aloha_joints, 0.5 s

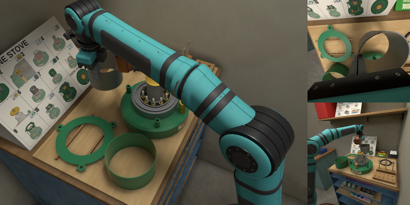R joints 30 13 74 1 92 154, 690 -367 200, 0 1 -100, -8 -100 -1, 1. Camera 366 248 827, 13 -64 -75, -98 -20 0
[0.532, 0.228, 1.299, 0.009, 1.612, 2.692, 0.01]

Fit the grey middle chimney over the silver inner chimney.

[0.606, 0.063, 1.315, 0.008, 1.761, 2.618, 0.00]
